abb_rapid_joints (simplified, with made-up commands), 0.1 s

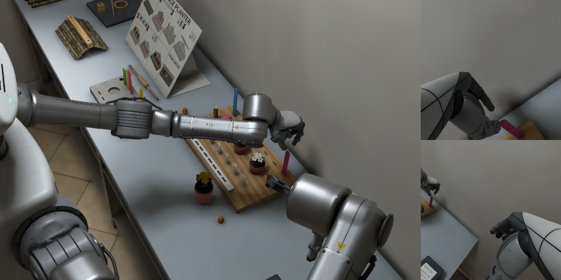R joints -1 101 23 105 -85 73 -160, 496 -460 515, 0 0 -100, 100 0 0, 104, tips 9 -10 133, 25 112 135, 7 113 135, -11 113 131. L joints 62 1 -43 42 15 -54 43, 846 -42 169, 10 -1 -99, -98 14 -10, 9, tips 16 -32 134, 17 -69 135, 7 -47 80, -11 -44 71. Torso joints 891. Base. Camera -15 -723 1327, 43 53 -73, 79 -61 2
T_ROB_R: MoveAbsJ [-0.7,100.8,23.2,105.5,-85.4,73.2,-159.8], v10, fine, tool0;
T_ROB_R: g_MoveTo 103.7;
T_ROB_R: Set_thumb [8.8,-10.0,133.1];
T_ROB_R: Set_index [24.9,112.2,134.9];
T_ROB_R: Set_middle [6.5,112.7,135.3];
T_ROB_R: Set_ring [-11.4,113.1,131.4];
T_ROB_L: MoveAbsJ [61.7,0.7,-42.6,42.4,15.2,-53.6,43.5], v10, fine, tool0;
T_ROB_L: g_MoveTo 8.9;
T_ROB_L: Set_thumb [15.6,-32.4,134.1];
T_ROB_L: Set_index [16.5,-68.6,135.1];
T_ROB_L: Set_middle [6.6,-46.5,80.3];
T_ROB_L: Set_ring [-10.6,-43.9,70.7];
Set_torso [891.3];
Set_base [0.0,0.0,0.0];

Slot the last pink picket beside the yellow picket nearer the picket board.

T_ROB_L: MoveAbsJ [61.7,0.3,-42.8,41.2,15.1,-52.5,43.6], v50, fine, tool0;
T_ROB_L: g_MoveTo 8.6;
T_ROB_L: Set_thumb [15.5,-32.7,134.2];
T_ROB_L: Set_index [16.2,-68.5,135.1];
T_ROB_L: Set_middle [6.5,-46.7,80.5];
T_ROB_L: Set_ring [-10.6,-43.9,70.3];
